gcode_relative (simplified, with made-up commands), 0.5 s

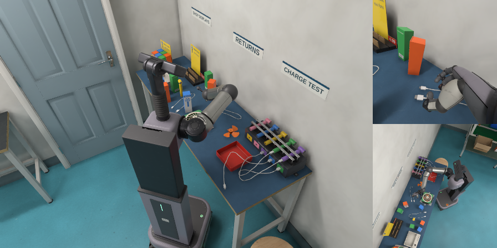R 627 -70 117, 30 41 -86, 81 -59 0, 16, tips 14 20 91, 14 60 92, 6 36 62, -8 33 55. Base. Camera -770 -486 1260, 67 30 -69, 33 -94 -9

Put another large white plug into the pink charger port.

G91 G1 X15.1 Y-11.6 Z-65.6 A-5.5 B3.0 C13.5 S16.1
